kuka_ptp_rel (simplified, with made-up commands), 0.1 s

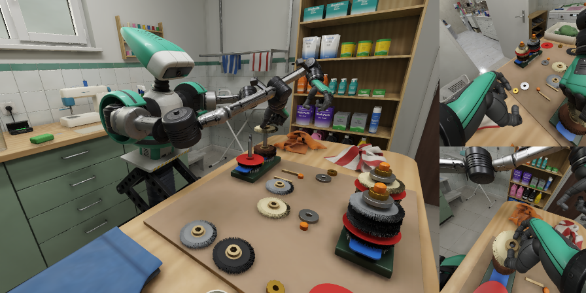R joints 98 9 -71 65 117 -79 -17, 484 121 175, -41 10 -91, 17 98 4, 14, tips 17 26 107, 17 66 108, 6 44 65, -10 42 57, -21 42 52. L joints 96 33 -44 49 91 -91 -10, 645 222 230, -23 -36 -91, -83 55 -1, 24, tips 16 -20 107, 16 -74 108, 6 -43 74, -10 -40 66, -21 -39 60. Torso joints 214. Base. Camera 734 -709 413, -46 82 -35, 88 48 -3

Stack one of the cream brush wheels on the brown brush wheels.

R: PTP_REL {A1 -0.68, A2 0.19, A3 -0.15, A4 0.38, A5 -0.39, A6 0.37, A7 -0.35}
R: GRIP(0.0)
L: GRIP(23.8)
